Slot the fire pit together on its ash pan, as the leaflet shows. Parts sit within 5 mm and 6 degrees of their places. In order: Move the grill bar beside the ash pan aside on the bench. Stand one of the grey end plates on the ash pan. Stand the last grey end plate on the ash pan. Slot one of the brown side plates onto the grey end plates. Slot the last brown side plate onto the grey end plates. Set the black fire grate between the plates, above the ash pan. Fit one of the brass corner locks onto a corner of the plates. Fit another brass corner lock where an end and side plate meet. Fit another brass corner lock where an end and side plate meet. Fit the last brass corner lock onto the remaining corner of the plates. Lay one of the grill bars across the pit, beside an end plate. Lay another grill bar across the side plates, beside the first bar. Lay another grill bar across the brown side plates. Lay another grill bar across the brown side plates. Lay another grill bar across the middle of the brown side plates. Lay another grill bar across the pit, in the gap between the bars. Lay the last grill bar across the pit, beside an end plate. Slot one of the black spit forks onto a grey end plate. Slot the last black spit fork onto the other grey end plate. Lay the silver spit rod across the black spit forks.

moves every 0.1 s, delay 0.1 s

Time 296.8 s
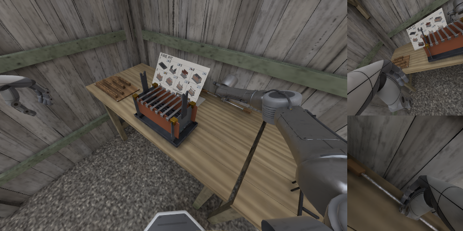C546 R601651435500600500565500576003t517541634i524560635m507560635r489579632e598576329 L384579335500600500480500402040t514478634i525421635m506422635r489420631e355519225

R495452492e519469496
R492447488e518468496
R489445486e516467495
R490446488
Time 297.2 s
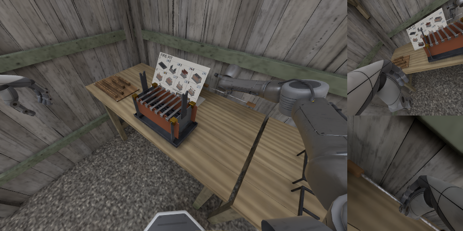C546 R599634432501600501565499576003t517541634i524561635m507560635r489579632e606564327 L384578334500600500480500402040t514478634i525421635m506422635r489420631e355519224

R492445491499499501500
R494445493
R495444495e500471499
R496443497500500500500e496470501
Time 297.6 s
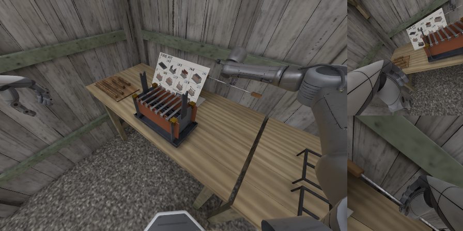C546 R595611428500600500565500576003t517541634i524561635m507560635r489579632e612551324 L384579335500600500480500402040t514478634i525421635m506422635r489420631e355519224

R497443497
R494444496
R490447494
R479454489
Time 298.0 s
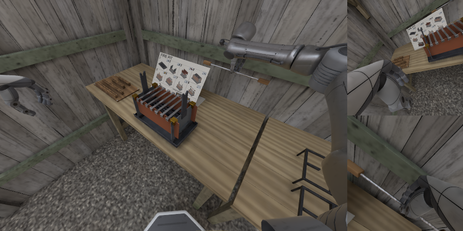C546 R593588428500600501565499576003t517541634i524561635m507560635r489579632e612539324 L384578335500600500480500402040t514478634i525421635m506422635r489420631e355519224

R468464484
R458477480499499500500e489486503
R453488477e488489504
R451495476500499500500e487494506
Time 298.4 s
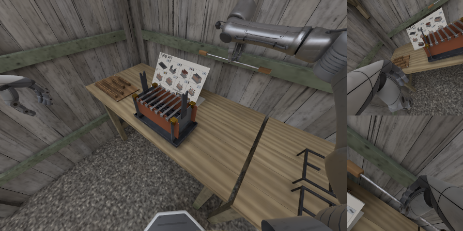C546 R580572422500600500564500577003t517541634i524561635m507560635r489579632e609531324 L384578335500600500480500402040t514478634i525421635m506422635r489420631e355519224

R451498476e485496507
R450498476
R450498476499499500500
R450498476
